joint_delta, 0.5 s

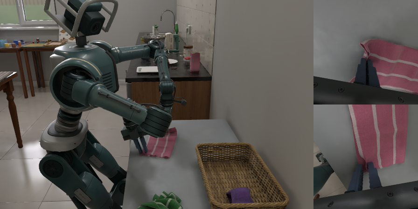R joints 74 26 -113 138 43 -93 35, 266 -89 780, 31 -5 -95, 94 -12 31, 14. L joints 96 29 -119 113 85 -64 74, 376 98 794, -1 0 -100, -17 -99 0, 3. Torso joints 341. Base. Camera 318 -1151 1395, 1 93 -36, 100 -1 -1

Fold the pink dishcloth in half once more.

R558605606494741581354518 L500499500500500500500497 B500500500
